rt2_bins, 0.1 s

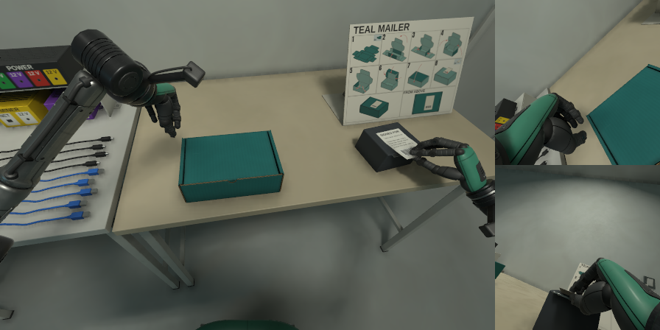R 524 -428 870, 69 63 -37, 40 10 91, 0, tips 14 38 125, 21 50 125, 4 54 125, -13 54 122, -27 51 110. L 527 167 952, 0 1 -100, -100 -5 0, 13, tips 15 -33 124, 21 -60 125, 4 -61 125, -12 -61 121, -27 -63 110. Base. Head 0 42. Camera 143 0 1279, 64 0 -77, 0 -100 0

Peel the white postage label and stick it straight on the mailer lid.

0 126 128 142 128 128 128 255 129 130 127 128 128 128 128 128 128 128 128 128 128 128 128 128 128 128 128 128 128 222 128 128 128 128 128 128 128 128 128 128 128 128 128 128 128 128 128 128 128 128
